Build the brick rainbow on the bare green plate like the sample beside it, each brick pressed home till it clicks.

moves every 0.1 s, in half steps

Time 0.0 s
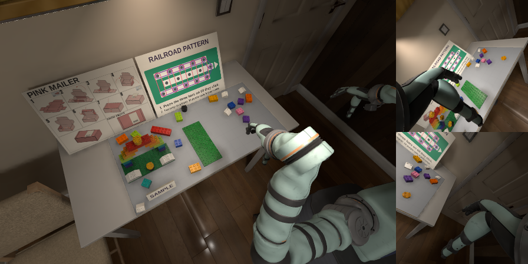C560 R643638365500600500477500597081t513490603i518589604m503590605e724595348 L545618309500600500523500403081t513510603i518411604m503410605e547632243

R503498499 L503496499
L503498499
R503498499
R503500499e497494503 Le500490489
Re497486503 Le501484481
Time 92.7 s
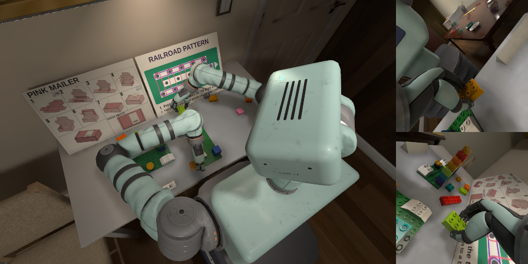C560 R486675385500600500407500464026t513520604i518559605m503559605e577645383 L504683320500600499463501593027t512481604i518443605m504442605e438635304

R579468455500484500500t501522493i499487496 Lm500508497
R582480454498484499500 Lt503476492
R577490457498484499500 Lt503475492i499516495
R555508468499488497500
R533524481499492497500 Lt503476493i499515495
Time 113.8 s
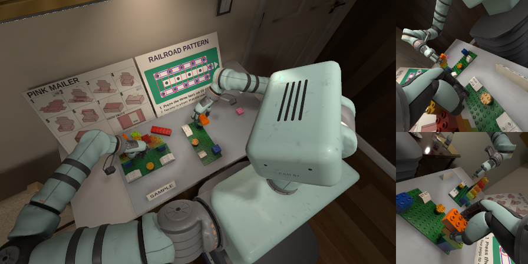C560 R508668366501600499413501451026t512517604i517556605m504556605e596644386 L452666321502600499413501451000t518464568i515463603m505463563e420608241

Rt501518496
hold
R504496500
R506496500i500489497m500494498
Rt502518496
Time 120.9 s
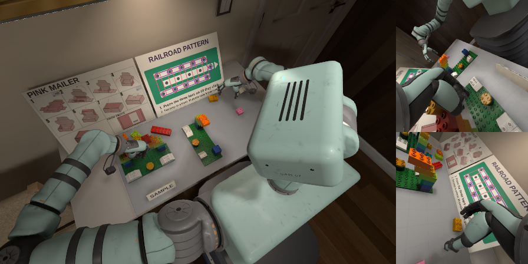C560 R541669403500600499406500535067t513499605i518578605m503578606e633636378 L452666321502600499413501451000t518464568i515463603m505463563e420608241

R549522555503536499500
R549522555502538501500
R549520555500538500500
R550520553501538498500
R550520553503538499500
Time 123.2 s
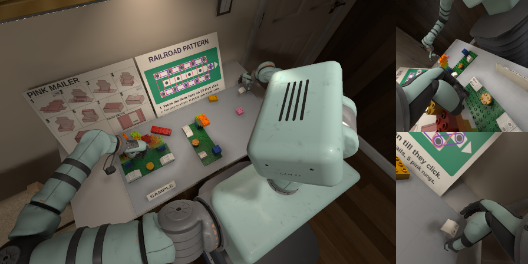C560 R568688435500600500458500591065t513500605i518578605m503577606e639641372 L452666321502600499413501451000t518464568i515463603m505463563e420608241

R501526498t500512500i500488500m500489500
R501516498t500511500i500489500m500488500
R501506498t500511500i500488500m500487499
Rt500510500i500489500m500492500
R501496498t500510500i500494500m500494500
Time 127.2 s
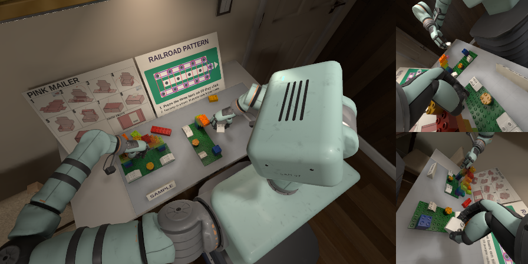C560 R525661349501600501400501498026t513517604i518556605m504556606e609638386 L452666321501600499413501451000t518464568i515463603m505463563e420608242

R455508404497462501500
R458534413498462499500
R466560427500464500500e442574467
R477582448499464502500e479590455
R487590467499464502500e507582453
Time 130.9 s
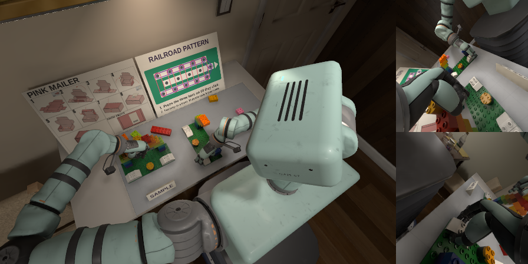C560 R513691327501600501414501449032t512514604i518558605m503558605e594664374 L452666321502600499413501451000t518464568i515463603m505463563e420608241

R501476498t501490500i500513500m500513500
R498458506t501486500i500517500m500517500
R487448529498502499500t501490500i500513500m500513500e484466524
R474448556494504498500t500496500i500508500e486460527
R464464578494506498500e489464524
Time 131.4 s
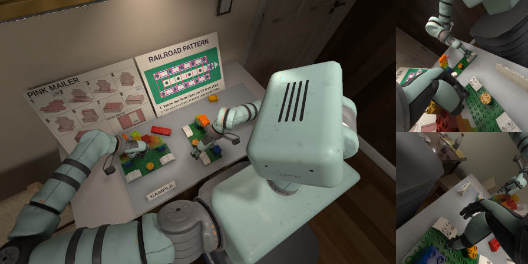C560 R510681333502600499413501451062t513501604i518576605m503576605e591656379 L452666320502600499413501451000t518464568i515463603m505463563e420608241

R457482591496506499500e487472517
R451492595496506499500m500501500e479480509
R442496589496506499500e464484504
R427498573496506499500e441486497
R412498552496506499500
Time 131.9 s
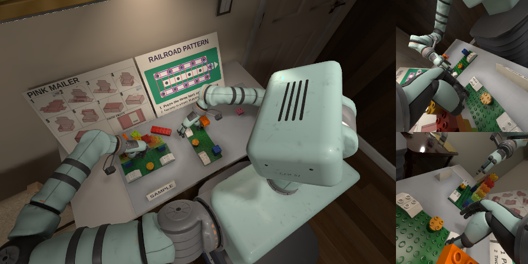C560 R494679357504600493411501455063t512501604i518577605m503577605e582650381 L452666321501600499413501451000t518464568i515463603m505463563e420608241

R402498522496506499500
R397498495496508499500
R397500473498508499500
R399504461497506501500
R406512460497506501500
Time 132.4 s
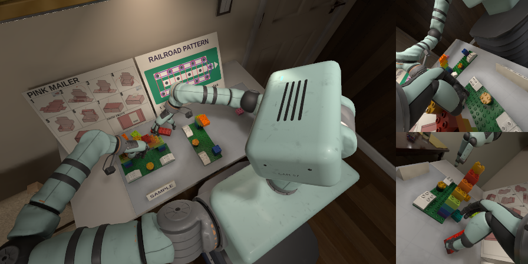C560 R465680356506599488408501460063t512502604i518577605m503577605e556645372 L452666320502600499413501451000t518464568i515463603m505463563e420608241

R420522463498506499500
R446532473498506499500
R473536486499504502500
R494522493
hold
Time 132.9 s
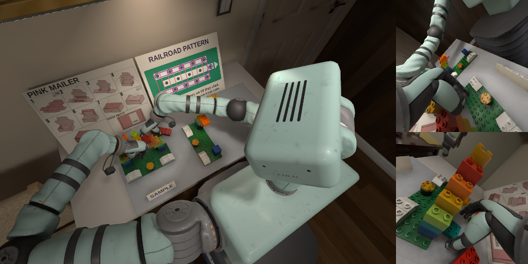C560 R452687350506599486407501464063t512502604i518577605m503577605e544644362 L452666320502600499413501451000t518464568i515463603m505463563e420608242

R503498497
hold
R503500499t500504500i500498500m500497500
R503512499t500509500i500492500m500492500
R505524498t500513500i500489500m500488500
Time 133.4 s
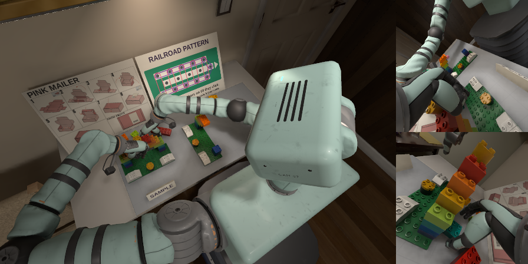C560 R452689350506599486407500464057t513505604i518575605m503574605e544645361 L452666320502600499413501451000t518464568i515463603m505463563e420608241

R505524498t500512500i500489500m500488500
R504516500t500511500i500488500m500488500
Rt500510500i500489500m500490500
R503498499t500505500i500494500m500495500
Rt500499500i500499500m500499500
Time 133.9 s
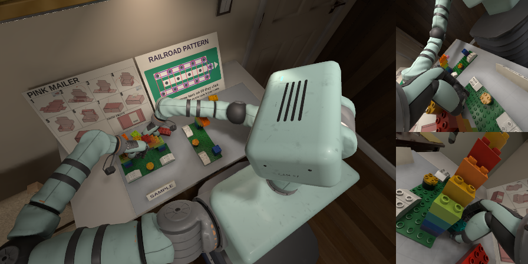C560 R452693350506599486407500464029t513518605i518559606m503559606e544647360 L452666321502600499413501451000t518464568i515463603m505463563e420608241

Rt501511497i500492497m500497498
Rt502524492i499484495m501492497
Rt503532487i499479492m501489496
Rt503531488i499480493
Rt503531488i499478493m500488496
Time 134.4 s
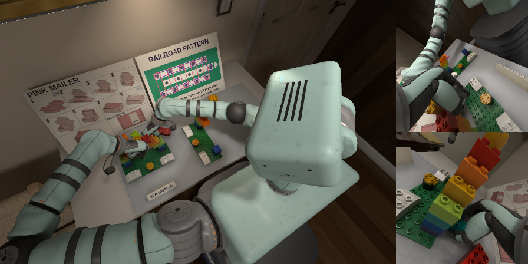C560 R452693350506599486407500464026t513520604i518558605m504559605e544647360 L452666321502600499413501451000t518464568i515463603m505463563e420608241

R504490500i499478492
R504480500t503529489i499479493
R503458499t503525491i500482494m500490497
R503440499t502522493i500485495m500492497
R503454499t502519494i500487496m500493498
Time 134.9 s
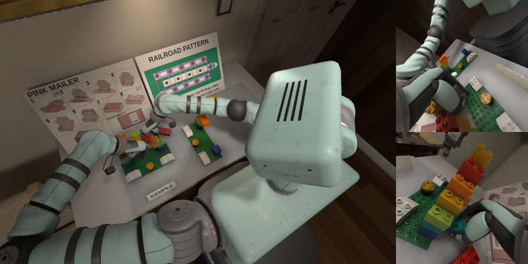C560 R452685350506599486407500464026t513519604i518558605m503558605e544644362 L452666321502600499413501451000t518464568i515463603m505463563e420608241

Rt502517495i500488497m500494498
Rt502516496i500489497
Ri500490497
Rt502519495i499488497
Rt502522494i499486496m501493498
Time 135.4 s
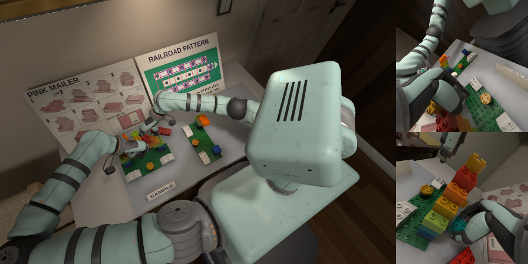C560 R452683350506599486407500464027t513519604i518558605m503558605e544643363 L452666321502600499413501451000t518464568i515463603m505463563e420608241

R505496498t502525492i499484495m501492497
R507496498t502526491i499483494m501491497
hold
Rt502525492i500483495
hold
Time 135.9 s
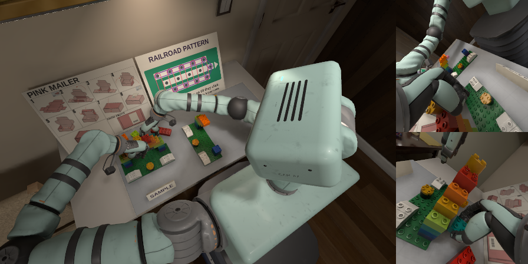C560 R453683350506599486407500464026t513519604i517558605m504558605e544643363 L452666321502600499413501451000t518464568i515463603m505463563e420608241

hold
R504478500t502522493i499486495m500492497 L503478499500498500500
R510456502500498500500t502520494i499487496m500493498 L502456501498494499500
R526436504500496500500t502519495i499488497 L499430508498492499500
R548428510500496500500t502518495m500494498 L495414518496490499500
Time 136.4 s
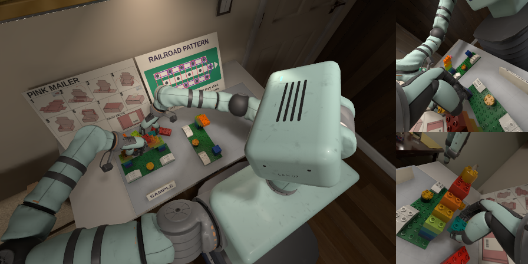C560 R455675351506599486407500463026t512519604i518558605m504558605e546641366 L451657321502600498415501448000t518464568i515463603m505463563e420605241

R573442515500496500500i499488497 L485422539494488498500
R595462521498494499500t502517496 L473442560494488498500
R605484521498494499500t502519495m500493498 L464488576495486496500
R609496516498494499500t502520494i500487496 L460532581497486497500e492536576
R609502505499494497500t502521494 L462558576496486499500e497538570
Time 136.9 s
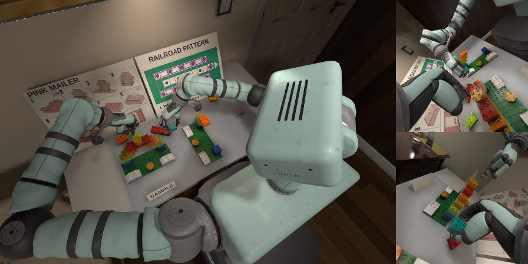C560 R479667356505599487409500459026t513519604i518558606m503558605e567643380 L443649338506600493422501438000t518464568i515463603m505463563e418608256

R610504493499494497500i500486496 L467568571496486499500
R609504478499494497500t502522493m500492497 L469578563496486499500
R607506466499494497500 L472584556498486499500
R603506456499494497500 L478586545498486499500
R597508449499494497500 L485586535498488499500
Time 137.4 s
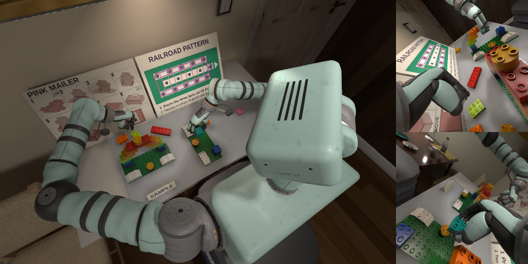C560 R508669349507599488411500454026t513519604i519558605m503558605e592646384 L434670354511599490430500429000t518464568i515463603m505463563e420621272

R591514447499494497500e570520490 L491570518500490500500
R584524449498494499500 L498552506500494500500
R560536461498494499500 L500526500
R536542478 L501508498
R516536491499498497500t502521494
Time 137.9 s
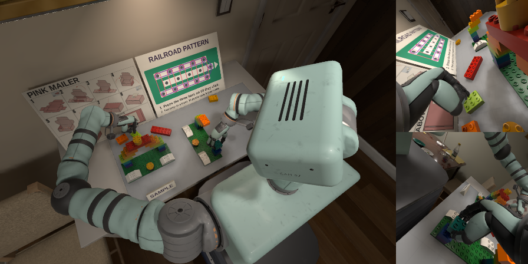C560 R526677339507599487413500451026t513519604i519558605m503558605e608653380 L433682357512599490433500425000t518464568i515463603m505463563e421628275

R505524498
R501514498
R501508498
Rt502520495i499487496m500493498
hold
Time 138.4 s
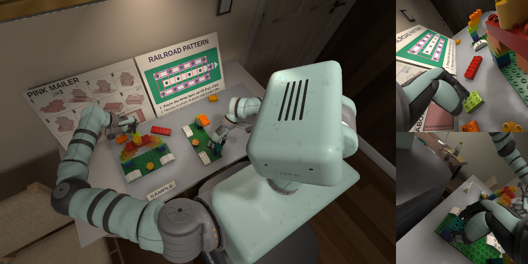C560 R526681339508599487413501450026t513519604i519557605m503558605e609655378 L433682357512599490433500425000t518464568i515463603m505463563e421628275

hold
Rt502520494 Li499495502
Lt499499506i498488503m500500503
Lt498506524i498477505m499499517
Lt496526536i501463503m498481536
